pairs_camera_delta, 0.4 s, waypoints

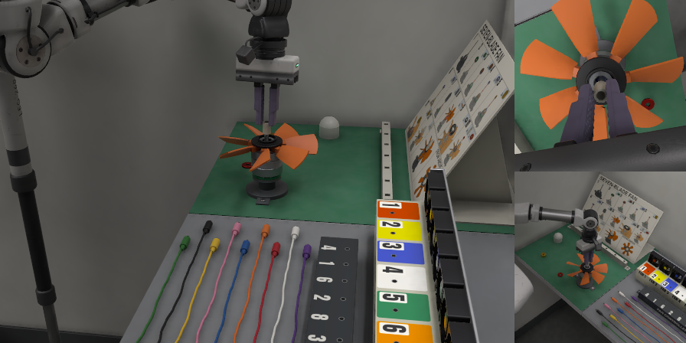R 17 -102 1319, -3 95 32, -96 -11 26, 14. Base. Camera 1437, -1 -91 -42

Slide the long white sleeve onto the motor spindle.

position x=+0 y=+23 z=+11 grip=-14 | base forward=+0 left=+0 turn_left=+0.0
